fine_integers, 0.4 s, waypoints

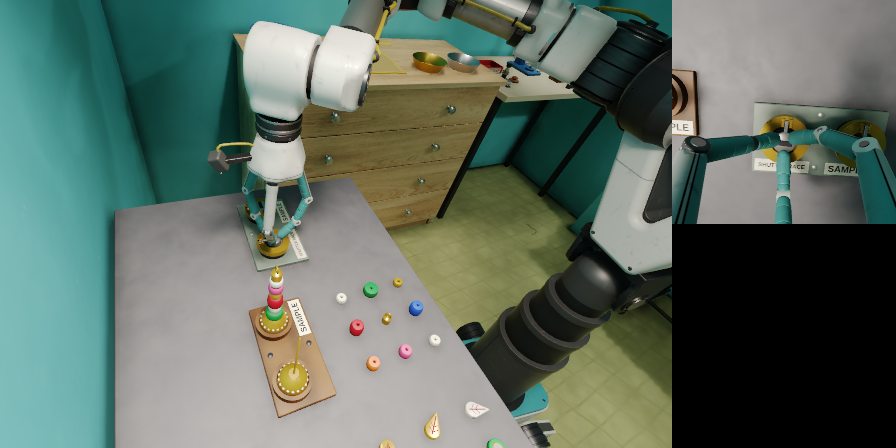R 597 -176 43, 0 0 -100, -29 -96 0, 12, tips 0 -11 198, 11 6 199, -12 6 199. Base. Camera 661 234 493, -28 -66 -70, -96 25 15
59723,-17553,4339,-31061,4656,-60,1175,0,-1117,19782,1123,583,19858,-1150,605,19855,0,0,0

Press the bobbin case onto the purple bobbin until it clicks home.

59716,-17516,4409,-31144,4690,38,0,0,-1304,19671,727,391,19560,-744,428,19555,-3,-60,0
